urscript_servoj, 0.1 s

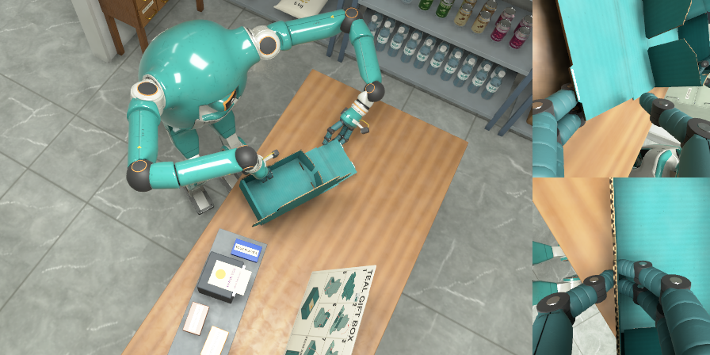R joints 121 60 -75 104 117 -73 75, 466 -21 86, -9 39 -92, 99 -7 -13, 0, tips 0 -12 144, 12 2 146, -12 2 146. L joints 64 96 -41 104 146 -58 94, 487 248 50, 10 -79 -60, -13 -61 78, 38, tips 0 28 145, 12 -28 146, -12 -27 146. Torso joints 382. Base. Camera 1065 -498 1572, -35 28 -89, 57 82 4
servoj([2.1104, 1.0531, -1.3101, 1.8150, 2.0375, -1.2668, 1.3077]) # right
rq_move(255) # right
set_thumb([0.000, -0.012, 0.144]) # right
set_index([0.012, 0.002, 0.146]) # right
set_middle([-0.012, 0.002, 0.146]) # right
servoj([1.1144, 1.6840, -0.7078, 1.8095, 2.5421, -1.0194, 1.6482]) # left
rq_move(178) # left
set_thumb([0.000, 0.028, 0.145]) # left
set_index([0.012, -0.028, 0.146]) # left
set_middle([-0.012, -0.027, 0.146]) # left
set_torso([0.382])
set_base([0.000, 0.000, 0.0000])

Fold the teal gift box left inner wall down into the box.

servoj([2.1116, 1.0920, -1.3392, 1.9788, 1.8718, -1.1661, 1.4146]) # right
set_thumb([0.000, 0.008, 0.134]) # right
set_index([0.012, -0.011, 0.139]) # right
set_middle([-0.012, -0.017, 0.136]) # right
servoj([1.1080, 1.6850, -0.7077, 1.8055, 2.5455, -1.0204, 1.6385]) # left
rq_move(230) # left
set_thumb([0.000, 0.011, 0.140]) # left
set_index([0.012, -0.015, 0.143]) # left
set_middle([-0.012, -0.014, 0.143]) # left
